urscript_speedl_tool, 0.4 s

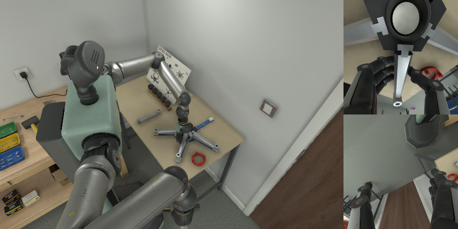R 30 838 230, 0 100 0, -13 0 99, 126, tips 0 -75 145, 23 74 147, 0 74 147, -23 74 147. L 72 1101 777, 7 99 -13, 94 -11 -31, 24, tips 0 21 144, 23 -21 146, 0 -20 146, -23 -20 146. Base. Camera 1165, 0 74 67, 100 1 0

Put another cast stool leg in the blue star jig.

speedl(in_tool([0.000, 0.001, 0.000, 0.00, 0.00, 0.00]), a=5) # right
rq_move(0) # right
set_thumb([0.000, 0.000, 0.000]) # right
set_index([0.000, 0.000, 0.000]) # right
set_middle([0.000, 0.000, 0.000]) # right
set_ring([0.000, 0.000, 0.000]) # right
speedl(in_tool([0.001, -0.004, 0.041, 0.01, 0.03, 0.00]), a=5) # left
rq_move(237) # left
set_thumb([0.000, 0.000, 0.000]) # left
set_index([0.000, 0.000, 0.000]) # left
set_middle([0.000, 0.000, 0.000]) # left
set_ring([0.000, 0.000, 0.000]) # left
set_base([0.000, 0.000, 0.000])
